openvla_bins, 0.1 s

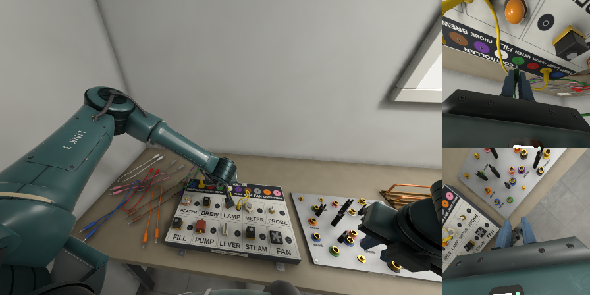R 324 212 308, 17 69 70, 73 39 -57, 22. L -5 138 602, -5 35 94, -100 4 -7, 11. Base. Head 20 34. Camera 536, 0 -83 -56

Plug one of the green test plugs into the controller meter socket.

128 128 128 128 128 128 50 127 129 129 128 128 128 0 128 128 128 128 128
